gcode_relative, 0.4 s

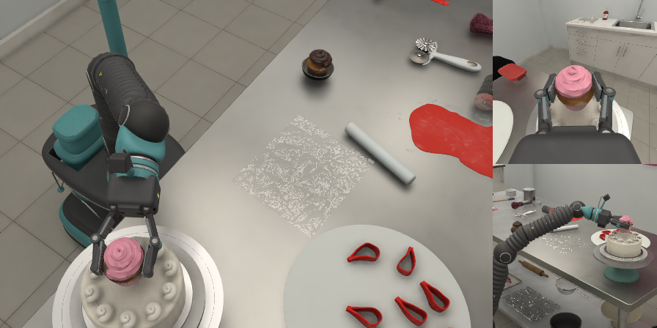R 577 -440 1159, 51 -84 -18, -85 -52 0, 58. Camera 855 -585 1800, -30 50 -81, 83 55 4

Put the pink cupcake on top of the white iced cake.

G91 G1 X0.2 Y0.8 Z-24.1 A0.0 B0.0 C0.0 S58.0
